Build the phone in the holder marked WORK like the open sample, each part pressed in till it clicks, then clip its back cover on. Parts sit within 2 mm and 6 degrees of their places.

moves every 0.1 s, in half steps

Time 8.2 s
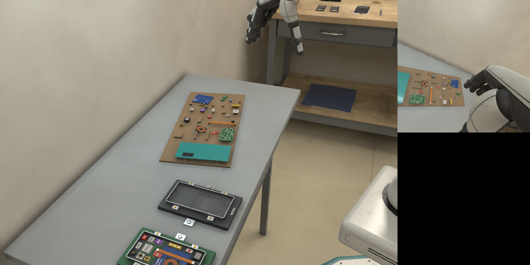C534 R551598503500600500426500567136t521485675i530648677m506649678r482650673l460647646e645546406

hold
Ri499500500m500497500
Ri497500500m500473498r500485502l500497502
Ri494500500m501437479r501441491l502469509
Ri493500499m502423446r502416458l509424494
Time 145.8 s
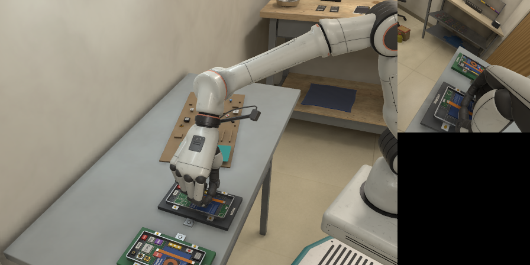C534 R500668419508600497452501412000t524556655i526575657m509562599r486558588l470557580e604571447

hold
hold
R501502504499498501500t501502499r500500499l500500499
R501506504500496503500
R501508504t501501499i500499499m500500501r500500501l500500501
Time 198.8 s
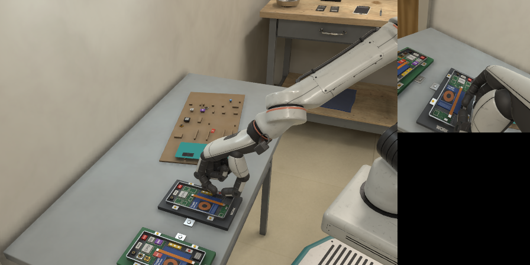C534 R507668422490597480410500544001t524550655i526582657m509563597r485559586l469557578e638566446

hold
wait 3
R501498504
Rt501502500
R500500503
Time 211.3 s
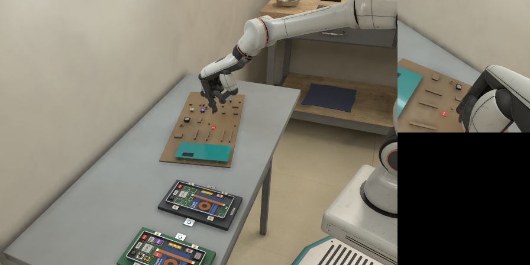C534 R507656514496600492409500541000t530563614i525568677m509562606r486557594l468555585e624567452

hold
hold
R503500497
hold
R501498499
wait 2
Rt500500501i499502501
Rt499501515i497519504
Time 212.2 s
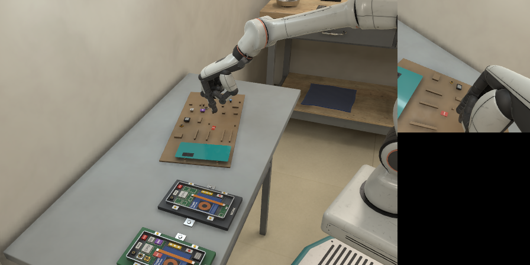C534 R507656514496600492409500541000t530563614i525569677m509562606r486557594l468555585e624567452

Rt496482548i496538506
Rt491445561i496564502l501501500
Rt494429545i498563497
Rt496443516l502501500
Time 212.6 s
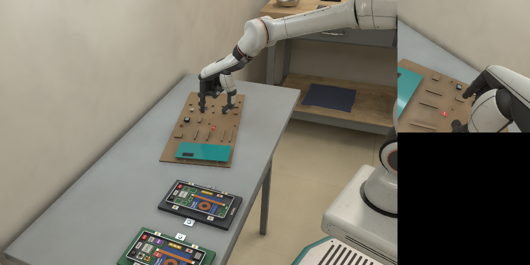C534 R507656514496600492409500541037t523531672i520618683m509562606r486557594l469555585e624567452

Rt499469498i501518496l501500500
Rt499487497i501509497
Rt500494498
hold
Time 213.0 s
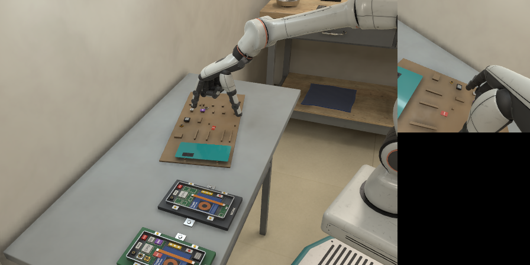C534 R507656514496600492409500541099t521484675i521648676m509562606r486557594l470555585e624567452

Ri500501500
Rt500507502i500490502
Rt500513502i500483502
Rt500515501i500483501
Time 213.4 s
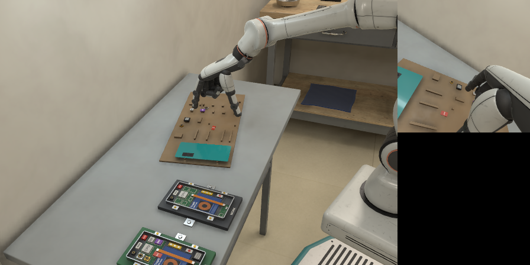C534 R507656514496600492409500541089t522490676i521638678m509562606r486557594l470555585e624567452

R501500499t500510500i500488500
Ri500488500
R501500499i500487500
R501498499501498499500t500487498i500488500
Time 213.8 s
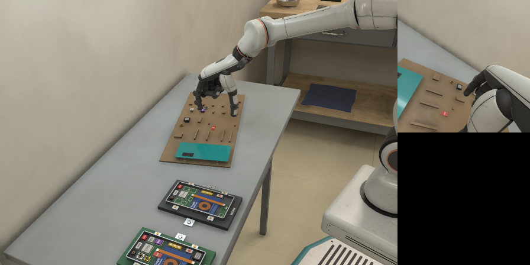C534 R507656513496600492409500541070t522501677i521621678m509562606r486557594l470555585e624567452

R500500497i500488493
Rt500491499i500488485
R501500499501500501500i502488480
R501498499503500500500i502490486
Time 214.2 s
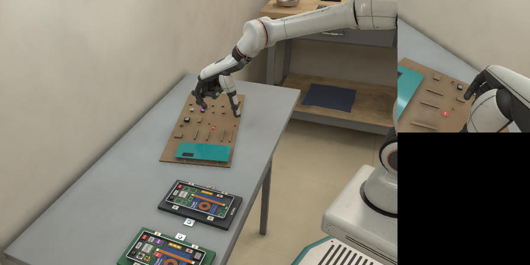C534 R507657513497600493409500540073t522489676i522604663m509562606r486557594l470555585e624567452

R501498496i502489493
Ri502490498
R501500499i502489499
R501500499501498499500t500504501i500499500
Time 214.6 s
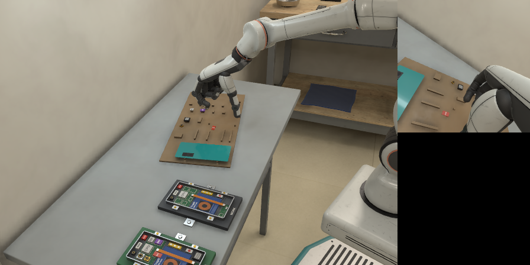C534 R507657512497600494409500540068t522489676i525593657m509562605r486557594l470555585e624567452

R500500497t500517503i500495498m500500498r500500498l501500498
R500498497503500500500t500504500i500497500m501500500r501500500l501500500
R500500497503500500500t500506499m500500501r500500501
R501500496t500504498i500496501m500500501r500500501l500500501
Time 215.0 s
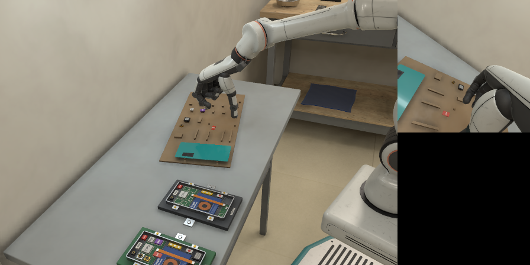C534 R507657512498600496408500540056t522497677i525588656m509562605r486557594l470555585e624567452

R501500496501498499500t499508499i500496500
R500498497503498500500t499509500i500497500
R500500497503498500500t500509500
R501500496t500508500
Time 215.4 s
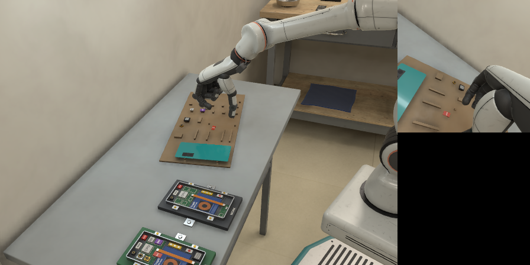C534 R506657511499600497408500539044t521508676i525585657m509562605r486557594l470555585e624567452

R500500497501500499500t500507500
R500500497504500499500t500507500
R500502497504498499500t500508500
R501502496t501509495
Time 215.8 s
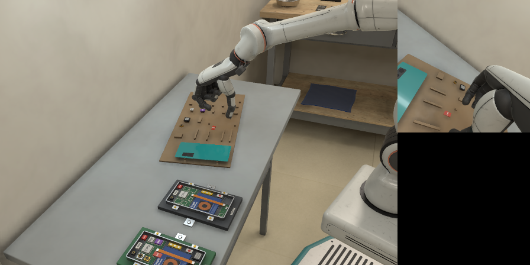C534 R506658511500600499408500538035t521517676i525585657m509562605r486557594l470555585e624567451

R501504496501498499500t500499500
R500504494504498499500t500500501
R499504496t500502497
R500506497503498500500t501511487
